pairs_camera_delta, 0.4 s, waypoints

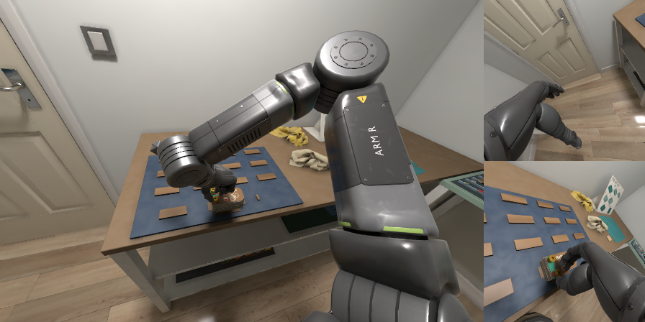R -79 99 477, -11 79 61, 55 -46 70, 20, tips 15 29 124, 24 65 125, 6 64 125, -10 41 65, -21 39 58. L -570 160 -7, -10 78 61, 60 54 -59, 96, tips 15 12 123, 21 -106 124, 4 -106 125, -13 -107 122, -28 -104 102. Base. Head -38 30. Camera 471, 11 -78 -61

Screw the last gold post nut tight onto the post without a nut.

R: position x=+2 y=-1 z=+1 rotation rx=+5.9 ry=-44.7 rz=-34.5 thumb thumb_x=+0 thumb_y=+0 thumb_z=+0 index index_x=+0 index_y=-1 index_z=+0 middle middle_x=+0 middle_y=+0 middle_z=+0 ring ring_x=+0 ring_y=+0 ring_z=+1 little little_x=+0 little_y=+0 little_z=+1 | L: position x=+1 y=-1 z=+1 rotation rx=-0.1 ry=+0.0 rz=+0.0
